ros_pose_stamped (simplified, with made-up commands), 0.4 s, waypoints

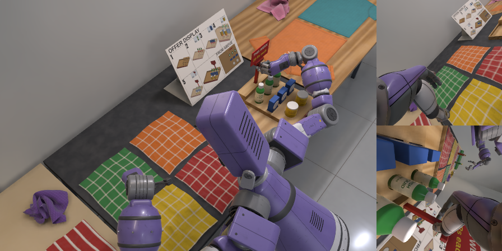R 274 -645 162, 91 -26 -33, 24 97 -9, 2, tips 16 34 124, 16 58 125, 6 45 62, -10 43 55. L 441 166 224, 0 0 -100, -78 63 0, 62, tips 15 -8 124, 24 -85 125, 6 -86 126, -10 -40 66. Base. Camera 30 623 1256, 28 -57 -77, -91 -41 -3
right_pose: {position: {x: 0.2735, y: -0.6448, z: 0.1616}, orientation: {x: 0.073, y: 0.813, z: -0.109, w: 0.568}}
right_gripper: {position: 0.0025}
right_thumb: {thumb_x: 0.0161, thumb_y: 0.0340, thumb_z: 0.1244}
right_index: {index_x: 0.0158, index_y: 0.0581, index_z: 0.1253}
right_middle: {middle_x: 0.0063, middle_y: 0.0448, middle_z: 0.0622}
right_ring: {ring_x: -0.0099, ring_y: 0.0432, ring_z: 0.0551}
left_pose: {position: {x: 0.4410, y: 0.1662, z: 0.2241}, orientation: {x: 0.431, y: -0.903, z: 0.002, w: 0.000}}
left_gripper: {position: 0.0623}
left_thumb: {thumb_x: 0.0145, thumb_y: -0.0078, thumb_z: 0.1242}
left_index: {index_x: 0.0241, index_y: -0.0848, index_z: 0.1254}
left_middle: {middle_x: 0.0065, middle_y: -0.0855, middle_z: 0.1255}
left_ring: {ring_x: -0.0099, ring_y: -0.0404, ring_z: 0.0657}
base: {forward: 0.0000, left: 0.0000, turn_left: 0.000}

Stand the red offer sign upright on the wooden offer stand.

right_pose: {position: {x: 0.2735, y: -0.6449, z: 0.1531}, orientation: {x: 0.073, y: 0.813, z: -0.109, w: 0.568}}
right_gripper: {position: 0.0000}
right_thumb: {thumb_x: 0.0172, thumb_y: 0.0461, thumb_z: 0.1205}
right_index: {index_x: 0.0171, index_y: 0.0463, index_z: 0.1210}
right_middle: {middle_x: 0.0063, middle_y: 0.0449, middle_z: 0.0623}
right_ring: {ring_x: -0.0100, ring_y: 0.0432, ring_z: 0.0550}
left_pose: {position: {x: 0.4410, y: 0.1660, z: 0.2241}, orientation: {x: 0.431, y: -0.903, z: 0.002, w: 0.000}}
left_gripper: {position: 0.0629}
left_thumb: {thumb_x: 0.0146, thumb_y: -0.0079, thumb_z: 0.1243}
left_index: {index_x: 0.0240, index_y: -0.0850, index_z: 0.1254}
left_middle: {middle_x: 0.0065, middle_y: -0.0857, middle_z: 0.1255}
left_ring: {ring_x: -0.0099, ring_y: -0.0404, ring_z: 0.0658}
base: {forward: 0.0000, left: -0.0001, turn_left: 0.000}
